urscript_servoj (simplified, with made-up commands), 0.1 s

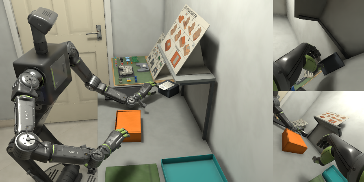R joints 49 60 -77 86 -5 45 62, 479 -175 919, 26 67 -70, 20 67 71, 45, tips 15 17 124, 21 77 125, 4 77 125, -12 78 122, -27 80 109. L joints 17 21 -18 57 -91 -64 121, 560 492 840, 56 74 -38, -24 -30 -92, 31, tips 15 -24 125, 21 -69 126, 4 -70 125, -12 -70 121, -28 -72 109. Torso joints 460. Base. Camera 789 -1190 1850, -18 84 -52, 98 21 -1
right: servoj([0.8556, 1.0489, -1.3356, 1.4979, -0.0906, 0.7783, 1.0735])
right: rq_move(136)
right: set_thumb([0.015, 0.017, 0.124])
right: set_index([0.021, 0.077, 0.125])
right: set_middle([0.004, 0.077, 0.125])
right: set_ring([-0.012, 0.078, 0.122])
right: set_little([-0.027, 0.080, 0.109])
left: servoj([0.2969, 0.3735, -0.3158, 0.9886, -1.5959, -1.1249, 2.1153])
left: rq_move(174)
left: set_thumb([0.015, -0.024, 0.125])
left: set_index([0.021, -0.069, 0.126])
left: set_middle([0.004, -0.070, 0.125])
left: set_ring([-0.012, -0.070, 0.121])
left: set_little([-0.028, -0.072, 0.109])
set_torso([0.460])
set_base([0.000, 0.000, 0.0000])

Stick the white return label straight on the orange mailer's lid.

right: set_ring([-0.012, 0.077, 0.122])
left: servoj([0.3103, 0.3740, -0.3182, 0.9682, -1.5979, -1.1203, 2.1244])
left: rq_move(179)
left: set_index([0.021, -0.068, 0.126])
left: set_middle([0.004, -0.069, 0.125])
set_base([0.000, 0.000, -0.0001])
